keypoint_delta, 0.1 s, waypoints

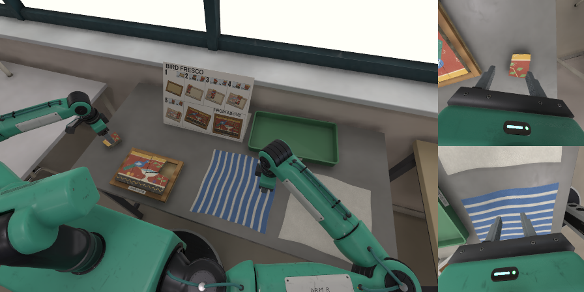R 139 731 308, 1 100 0, -30 0 -95, 41. L -543 757 566, 1 100 1, -68 1 73, 68. Base. Camera 838, -4 84 55, 100 4 0

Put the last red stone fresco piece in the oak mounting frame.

R500500500 L483501517492499493503500504 B500500500
